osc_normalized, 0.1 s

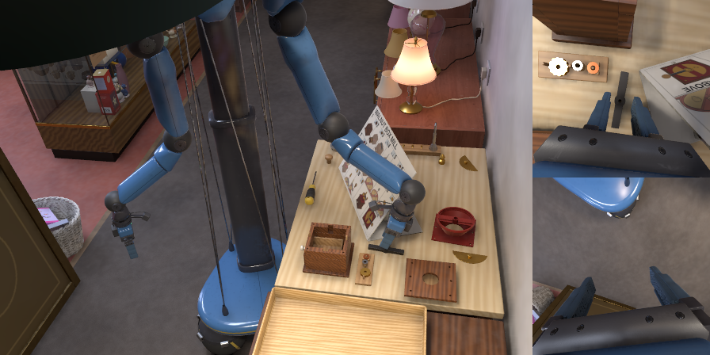R 132 -449 726, 0 0 -100, 98 22 0, 94. L 426 436 851, -13 -28 -95, -90 44 0, 36. Base. Camera 1627 31 2111, -79 3 -61, 12 99 -10

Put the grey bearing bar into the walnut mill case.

[0.000, 0.000, 0.000, 0.000, 0.000, 0.000, -1.00, 0.001, 0.001, -0.066, 0.000, 0.000, 0.000, 0.22, 0.000, 0.000, 0.000]
